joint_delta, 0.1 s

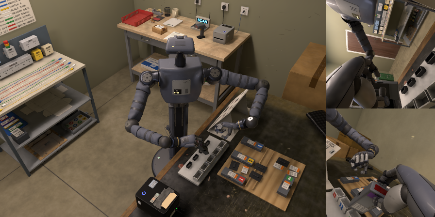R joints 49 24 -50 88 114 -58 -47, 486 62 1090, -23 62 -75, 11 78 61, 21, tips 15 28 124, 24 64 125, 6 64 125, -10 43 56, -22 42 51. L joints 53 76 -68 107 147 -64 -134, 410 211 1056, 32 -61 -72, 64 70 -31, 14, tips 17 -27 107, 17 -68 108, 6 -43 74, -10 -40 65, -21 -39 59. Torso joints 791. Base. Camera 1597 -163 2362, -75 2 -66, 6 100 -4

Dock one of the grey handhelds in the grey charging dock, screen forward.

R526547457559372610657485t504536484i497481493m499481491r500499500l501499500 L481533495445509551599501i500499500m500500500r500500501l500500500 B500500500
